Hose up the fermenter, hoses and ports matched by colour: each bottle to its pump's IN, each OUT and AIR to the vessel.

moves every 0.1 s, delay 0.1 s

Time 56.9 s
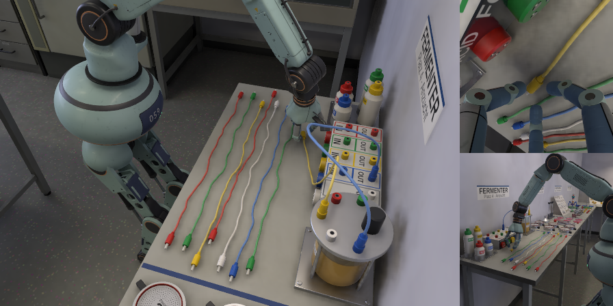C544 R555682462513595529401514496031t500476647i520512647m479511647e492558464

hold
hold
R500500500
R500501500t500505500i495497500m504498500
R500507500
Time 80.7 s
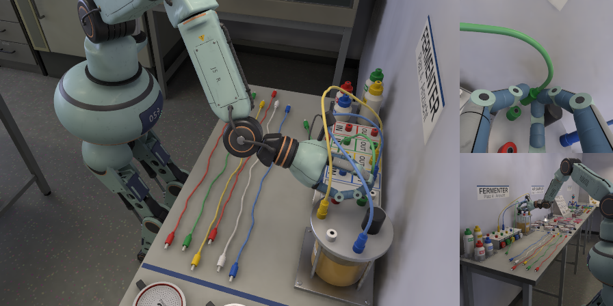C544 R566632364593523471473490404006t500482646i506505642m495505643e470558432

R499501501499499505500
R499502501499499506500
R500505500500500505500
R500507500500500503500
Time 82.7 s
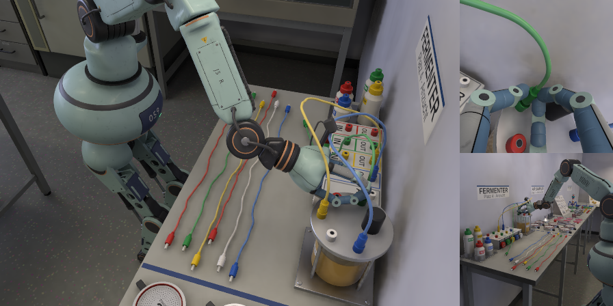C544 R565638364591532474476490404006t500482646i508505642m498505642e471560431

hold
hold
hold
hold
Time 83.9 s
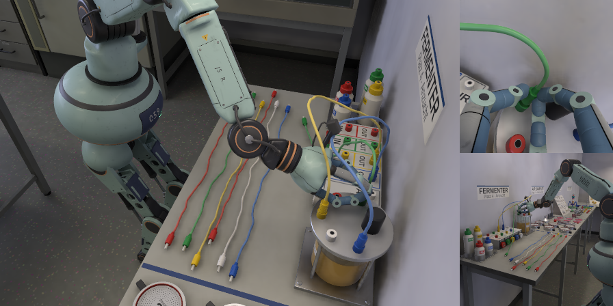C544 R566638364591535477476498403006t500482646i508505642m498505642e470560431

R499517496
R499519496
R499519497501501502500
hold
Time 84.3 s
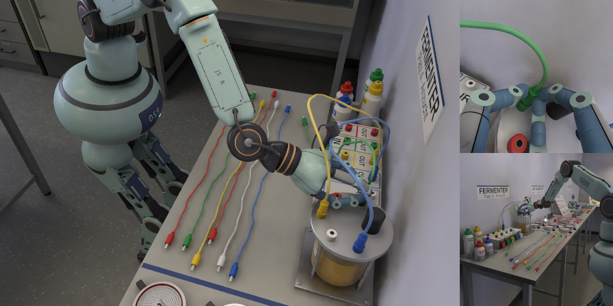C544 R565640364591535478476501403006t500482646i508504642m499504642e470561430

hold
hold
R499513497
R499509497
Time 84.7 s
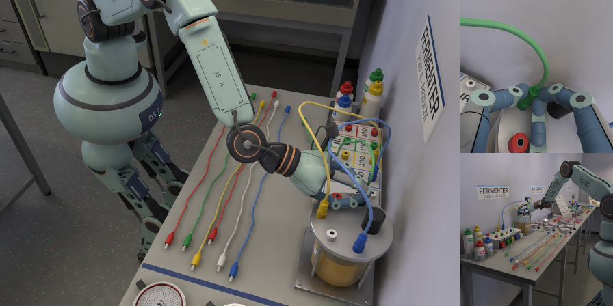C544 R565640364591535478476501403006t500482646i509504642m499505642e470561430

R500503497
R500499497
R500496497
R499496497
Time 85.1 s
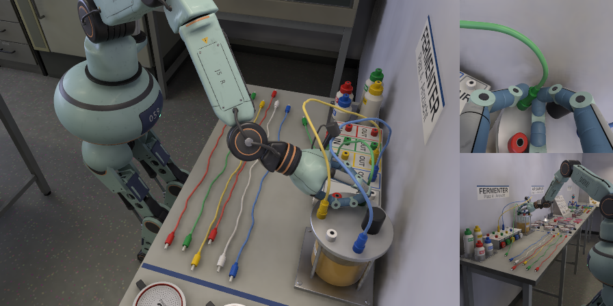C544 R565639364591536478476502403006t500482646i508504642m498505643e470560430

hold
R499497497
hold
hold
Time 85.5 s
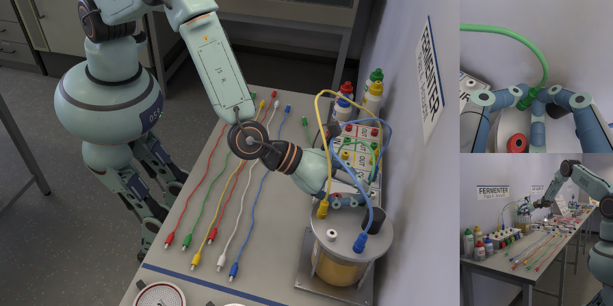C544 R566639363590537478476501403005t500482646i507504642m497504643e470560430

R500500500500500500500
hold
hold
hold
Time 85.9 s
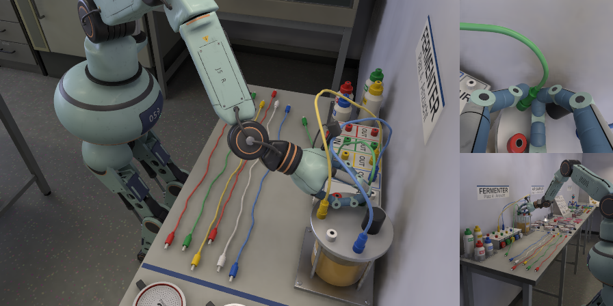C544 R566639363590537478476501403005t500482646i507504642m497505643e470560430

hold
R500500500
Ri470482471
Ri471482471m528479467
Ri472481471m528480467
Rt500523487i481487483m519485480
Rt500506498i497496497m503496497
Rt500498500i504501500m495501500
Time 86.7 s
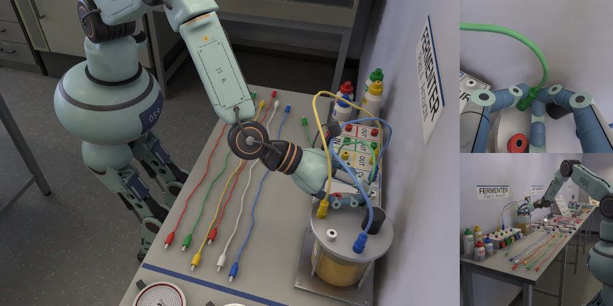C544 R566639364590537478476501403006t500482646i507504642m497505643e470560430

Rt500497500i506501501m494501501
Rt500495499i509503501m490503501
Rt500494500i510505503m484506503
Rt500496500i508505503m483507503
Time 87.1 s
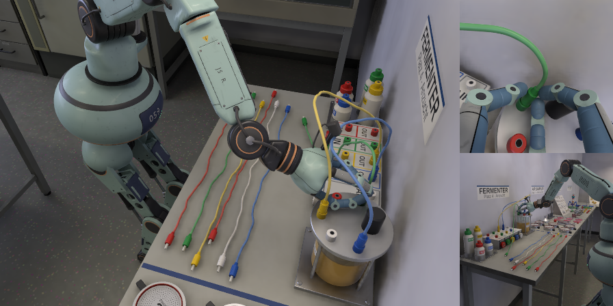C544 R566639363590537478476501403015t500478646i513506642m492507643e470560430

Rt500501501i505504503m490504503
Rm497501501
Rm499500501
R497500500
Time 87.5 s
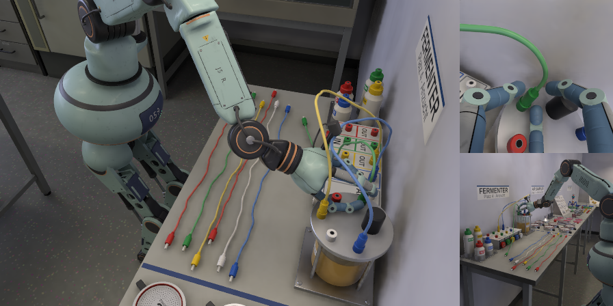C544 R566639364590537478476501403032t500476647i521511646m479512646e470560431

R490497501m499500501
R482495502500501501500
R473497507502504503500i500501501
R466501512505508505500m501502500
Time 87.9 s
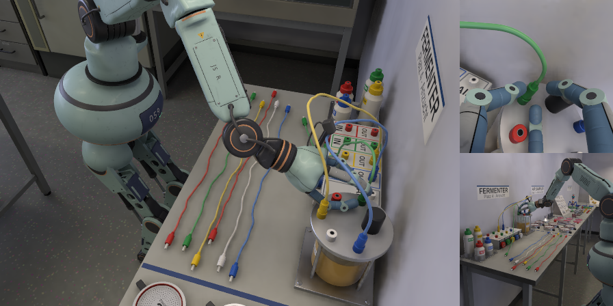C544 R562638364590537477475501403031t500477647i521511646m479510647e468557431

R465503520507511508500
R465505528508512510500i499500500
R471503534508513509500
R477501539509513509500
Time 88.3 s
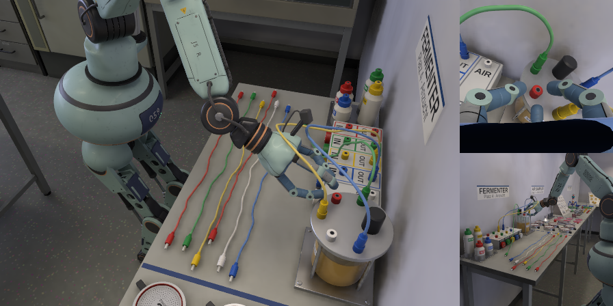C544 R546639372582549469461506408031t500477647i521512647m480512646e463544439

R484501542511513509500
R490501545512513508500
R495502549512512508500
R500502551512511508500
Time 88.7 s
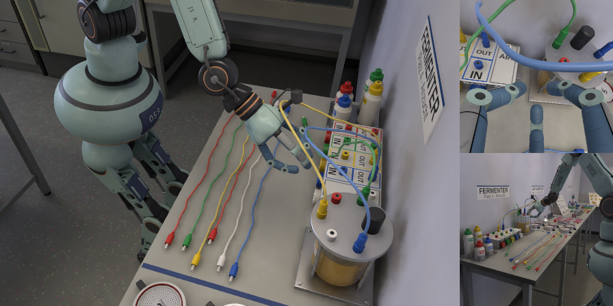C544 R538641389568563462443514419031t500477647i520512647m480512646e460533453

R504502553513511507500
R507502552513510506500
R510503552513509506500
R512503551513508505500
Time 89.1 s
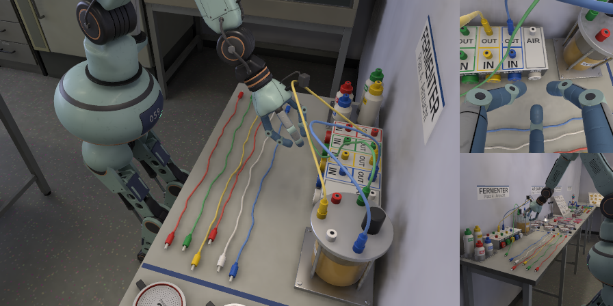C544 R539643411554577467428522434031t500477647i520512647m480512646e460528465

R513502549513508505500
R513500545513507504500
R512500540511507504500
R511503541511509503500
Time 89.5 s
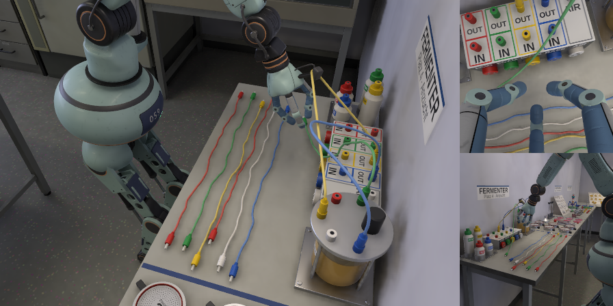C544 R546648435541589482419527448031t500477647i520512647m480512646e465529472

R512506544510508503500
R513509546508508504500
R513512546507507505500
R513514545507506505500
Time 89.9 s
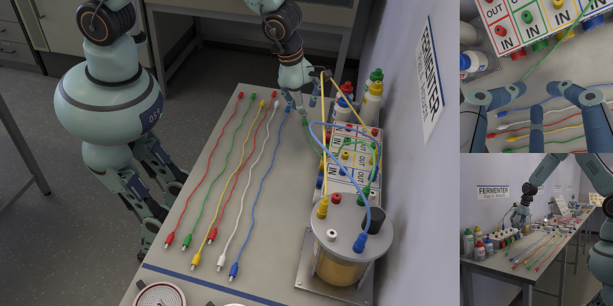C544 R551652453531595502410529467031t500477647i520512647m480512646e471533473

R511517544506506506500
R509520540505507507500
R507524531504506508500
R506526521507506508500
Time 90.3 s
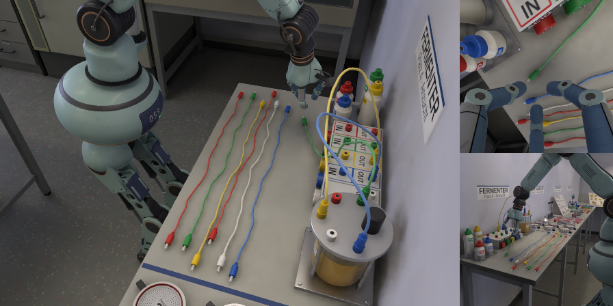C544 R556658472521596519405524482031t500477647i520512647m480512646e480540475

R505525512508506507500
R503523507507505505500
R501519503503503503500
R500514500
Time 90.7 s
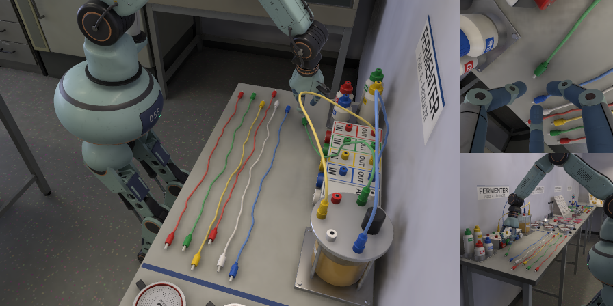C544 R557669479512595529402515492031t500477647i520512647m480512646e489550474

R500508499
hold
hold
hold
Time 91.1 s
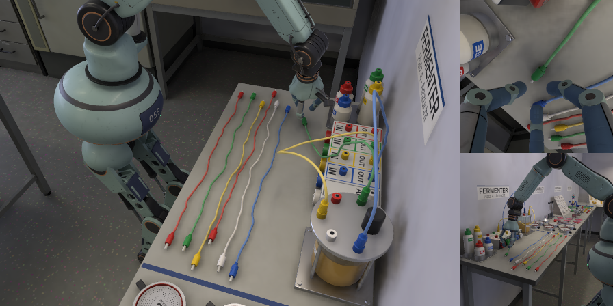C544 R557673479512595529401514493031t500477647i520512647m480512646e491552474

hold
hold
hold
R500506501
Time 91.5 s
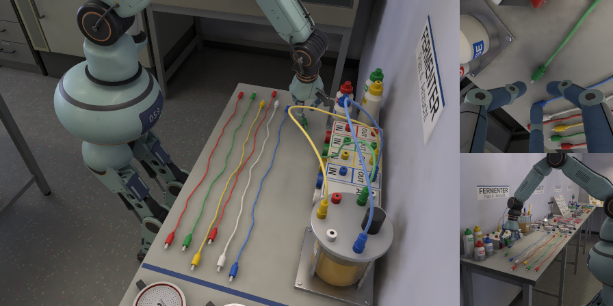C544 R557673479512595529401514493031t500477647i520512647m480512646e491552474

R501512501
R501518502
R501520502
R501517502
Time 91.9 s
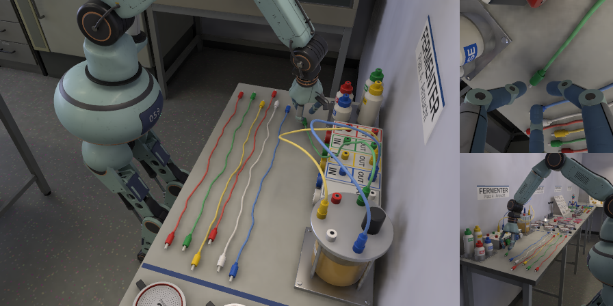C544 R558678479512595529401514493031t500477647i520512647m480512646e493555473

R501512501
R500507500
hold
hold
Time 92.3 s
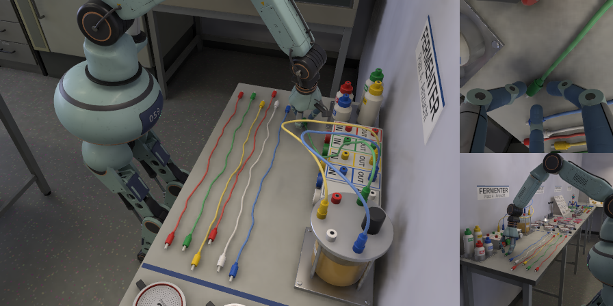C544 R558683480512595529401514493031t500477647i520512647m480512646e495559473

hold
hold
R500507500t500505500i495497500m504497500
R500514500
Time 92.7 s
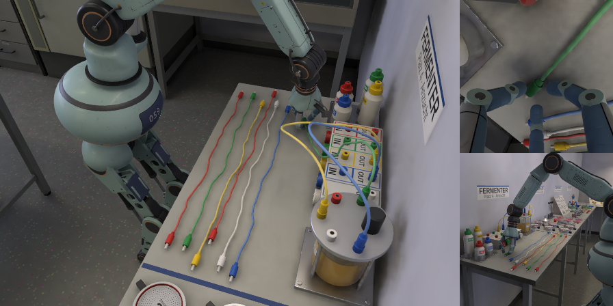C544 R558683480512595529401514493031t500477647i520512647m480512646e495559473

R500515500t500505500m504497500
R500515501501499500500t500503500i499499502m504497500
R500512502t500501500i507503504m504498500
R499512502m504498500
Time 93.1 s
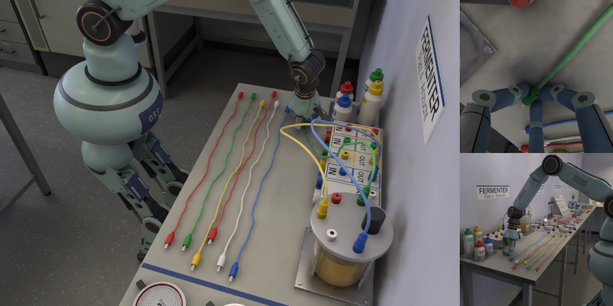C544 R558686479512595529401515492016t500481647i509506643m484509647e496561473

R500512502500500501500m505498500
Rm505498500
R500512502
Rm503499500
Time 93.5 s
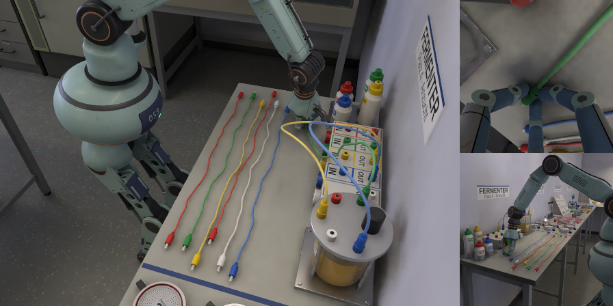C544 R558686479513595529402516492015t500480647i509506643m485507647e496561472

Rt500507497i500500501m508497496
Rt500513494i493496497m514493492
Rt500517492i488493494m519490489
hold
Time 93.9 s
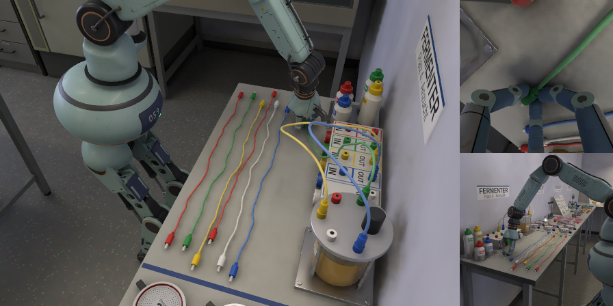C544 R558687480513595529402516492011t500481646i508506642m490506645e496561473

hold
R498503501t500518491i488490491m517490488
R498493501t500527484i478485481m526484477
R500479501t500530481i475483477m528483474
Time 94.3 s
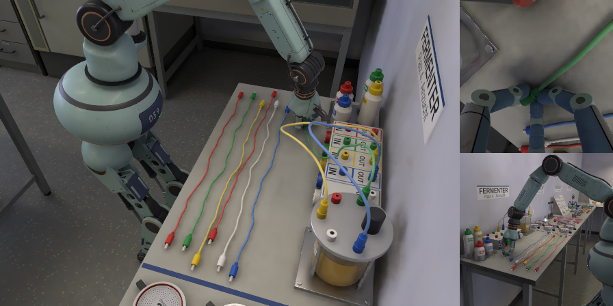C544 R558687480513595529402516492008t500482646i506506642m493505643e496561473

R500466500499500499500t500524486i481486483m522485481
R500464498495496495500t500521489i485487488m518487486
R501467496491493491500
R503472494489492489500m518486485
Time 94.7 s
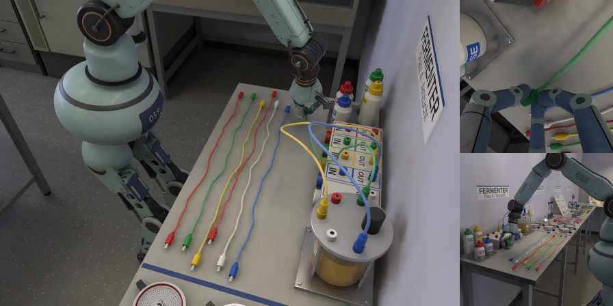C544 R558675479515595527402518489007t500483646i505506642m494506643e491552474

R503477492489491488500
R503481490489491489500
R503483489488491489500
R503487488487491490500
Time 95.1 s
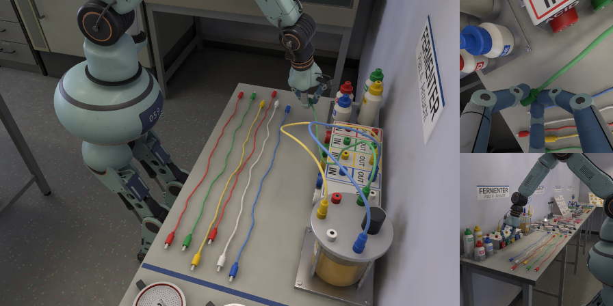C544 R560664476529595514409531473007t500483646i505506642m493505643e483542477

R503489487487491490500
R503490487487491490500
R502491486487491490500
R502492486487491491500
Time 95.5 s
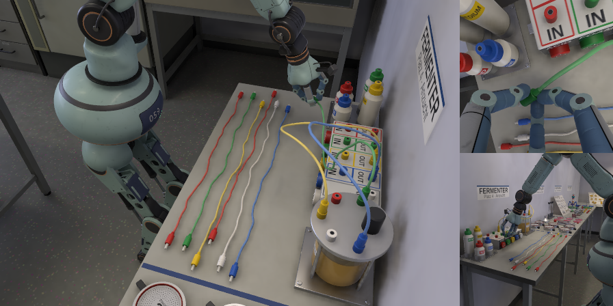C544 R561659470542591501419538455007t500483646i505506642m493505643e478537479

R502493485486491491500
R503495484486491491500
R502496484486491492500
R502496484486492492500
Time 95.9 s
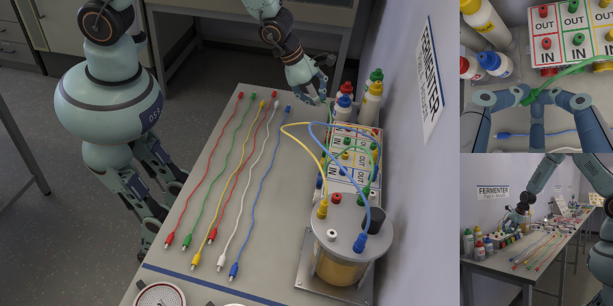C544 R563656463555583490432537437007t500483646i505506642m493505643e476535479

R503496483486492491500
R503497483486491492500
R504497483486492492500
R506497483485492492500
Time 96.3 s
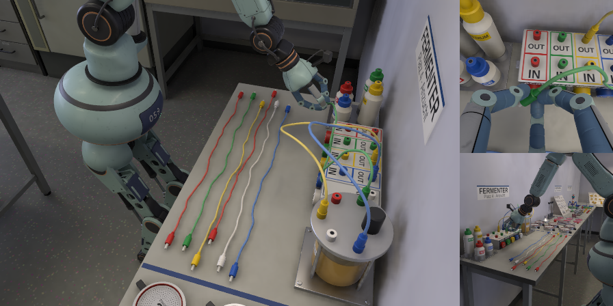C544 R564654456566573481445530422007t500483646i505506642m493505643e476536477

R507497482485492492500
R508498482485493492500
R509499483485493491500
R512499482485493491500
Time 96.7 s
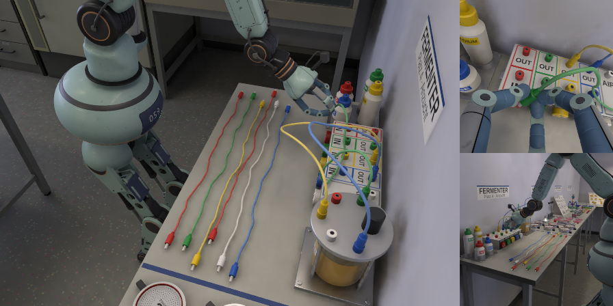C544 R568652448576559475457517411007t500483646i505506642m493505643e479539474

R514499482486494491500t500523487i483486486m519485484
R518501483486494490500t500522488i485487488m518486486
R522502483486494490500
R528506484487495490500t500523487i483486486m519485484
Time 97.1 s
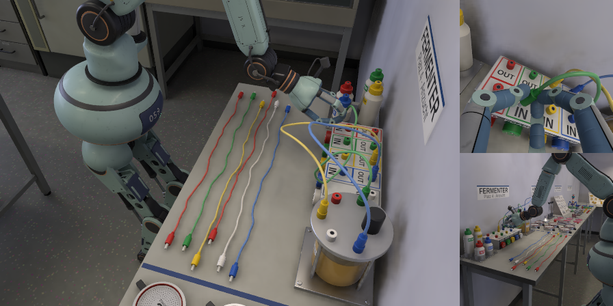C544 R574651440586542471468502405007t500483646i505506642m493505643e485547469

R532508485489496491500i484487487m518485485
R533510487493497494500i483486486m519485484
R530509490t500526484i480485483m522483480
R524507493t500529482i478483479m525482476
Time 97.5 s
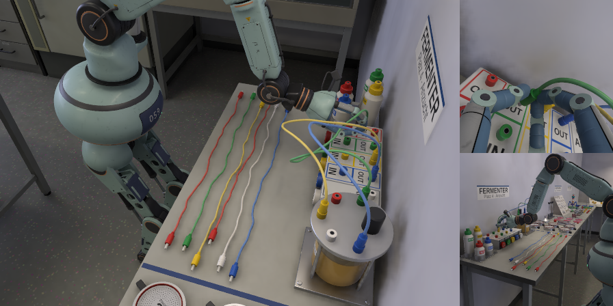C544 R588654433592527472473490404007t500483646i505506642m493505643e493560464

R518505495t500530480i477482477m527481474
R510503497t500528483i479484481m524482478
Rt500523487i485487488m518486485
Rt500522488i486487489m517486486
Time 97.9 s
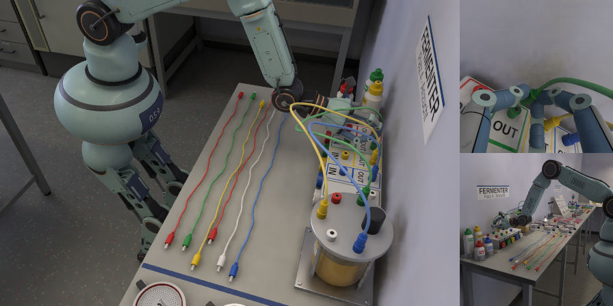C544 R596656431592526472474490404006t500483646i505506641m493505643e496565463

hold
Ri486487488
hold
hold
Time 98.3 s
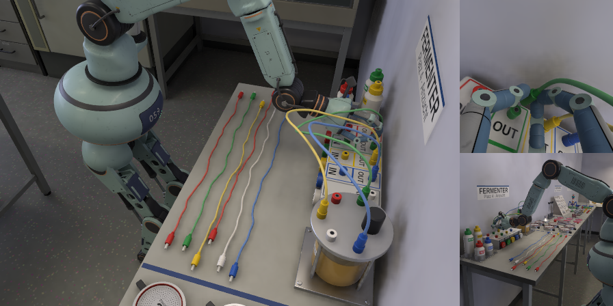C544 R596656431592527472474490404007t500483646i505506642m493505643e496565463

hold
R500501501499500501500
R500501501497499502500
R500502501496498503500
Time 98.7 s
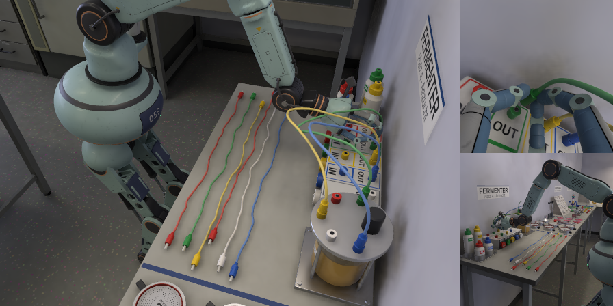C544 R596656431592527472474489404007t500483646i505506642m493505643e496565464

R500503500495499503500
R500505500496499503500
R500508500
R500511500
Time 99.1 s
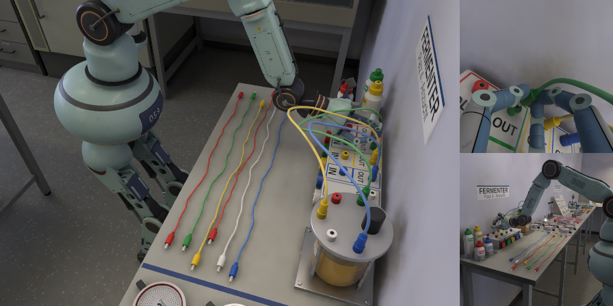C544 R596657431591529472476482405007t500483646i505506642m493505643e496566464

R500512500500500501500
R500508500
Rt500525485i482485484m520483482
Rt500528483i479483481m523482479
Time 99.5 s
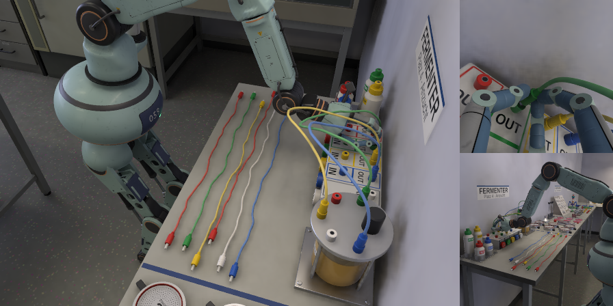C544 R596660431591529472476481405007t500483646i506506642m494505643e497568463

Rt500530480i476481477m525480475
Rt500532478i474480474m527479472
R500508500t500534476i473480472m528479470
R500511500501500501500m529478470
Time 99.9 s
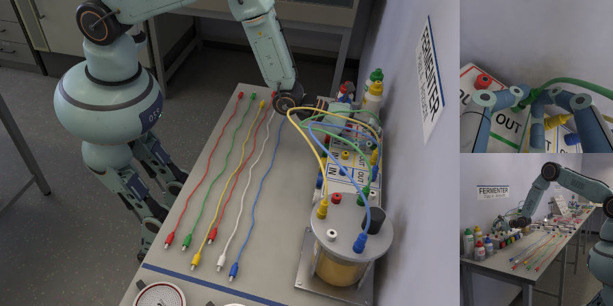C544 R596660431591529472476481405006t500483646i505506641m494505643e497568463

R500512500
R499514500502500501500
R499516499t500533477i472481472m530480468
R499518499
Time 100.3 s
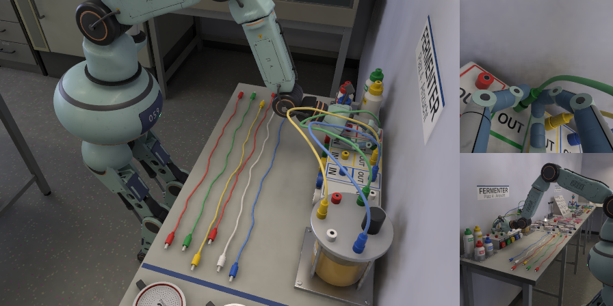C544 R596662431592528472476483404006t500483646i506506641m496505643e498570463

hold
R499514499
hold
hold
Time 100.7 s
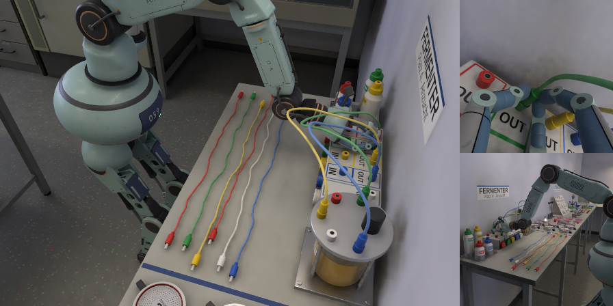C544 R596663431592528473476484404006t500483645i506507642m496506642e498571462

R499508499
R499503499
R499500499
R499498499
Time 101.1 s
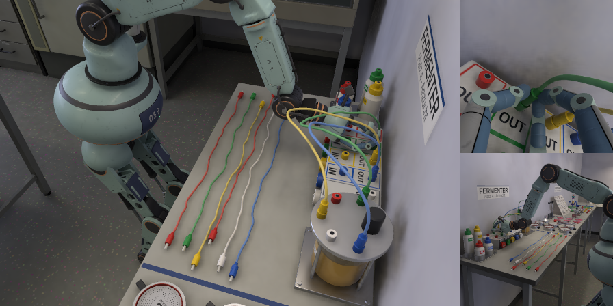C544 R596663431592529473476484404006t500483645i506507641m496506643e498570462

R499497499
hold
hold
R500500500
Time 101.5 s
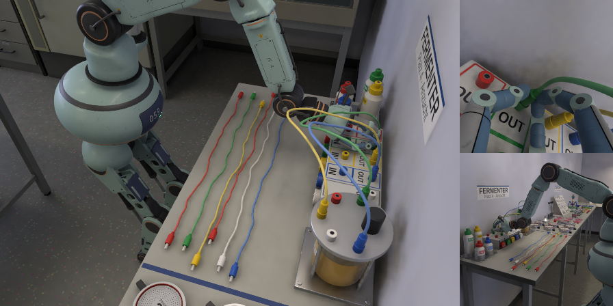C544 R596663431591530473477483404006t500483646i505506641m495505643e497569463

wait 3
Rt500522488i482487486m521487483
Rt500504498i496498498m504497498
Rt500498500i501501500m499501500
Rt500497500i504502500m497501500
R500500500t500496500i504502500m496502500
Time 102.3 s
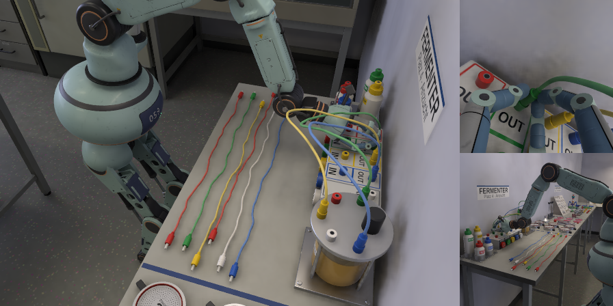C544 R596662431591530472477483404009t500481646i506507642m493506644e497569463

Rm497501500
Rm498501500
Rt500501500i504501502m494503501
Rt500501500i507502503m492503502
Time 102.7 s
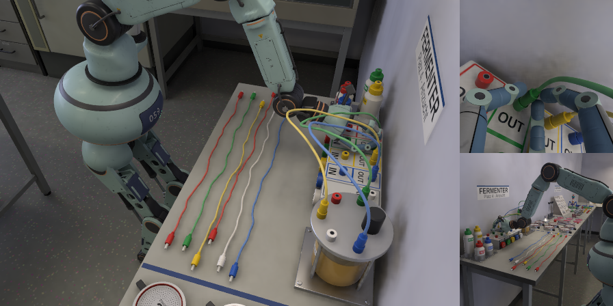C544 R596662431591530472477483404016t500477646i510509642m490508644e497569463

Rt500499500i508502503m492503502
R497499501i507502503m494502502
R489495503
R480490505i503501501
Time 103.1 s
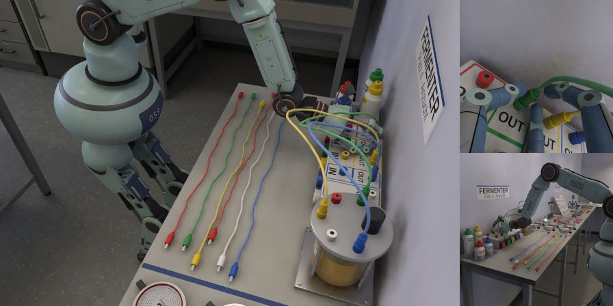C544 R596662431591530472477483404027t500477646i517511645m482511646e497569463

R471486508
R466485509499499502500m499500500
R464485508496498507500
R463487505493497512500
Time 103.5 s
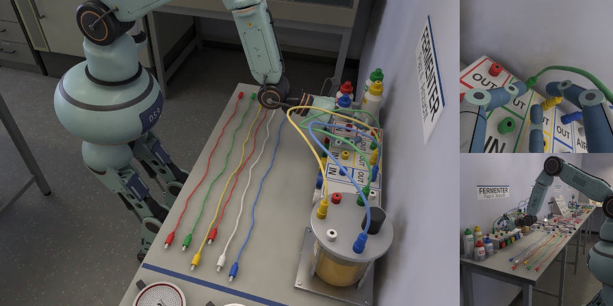C544 R584657434591531473477482404030t500476646i520512646m481511646e492559464

R462490500491496515500
R464493495490496516500
R465495491490496517500
R465496488490496517500
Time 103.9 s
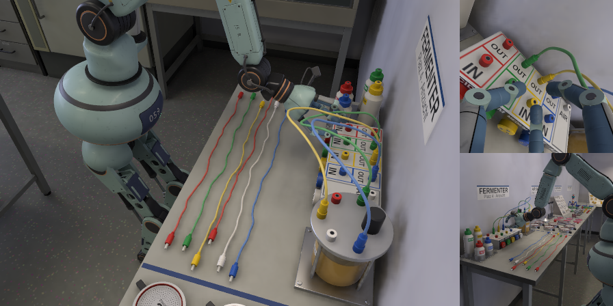C544 R568653434585545472487467406031t500476646i520512646m480511646e482545465

R465497486490496516500
R466497483490495516500
R467498481490495517500
R468498479491495517500
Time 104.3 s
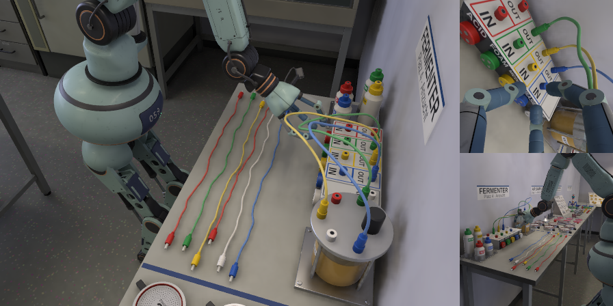C544 R552652428574560470503452412031t500476646i520512646m480511646e473536465

R469498478491495517500
R470499476492494516500
R470499474492494516500
R472499472492494517500
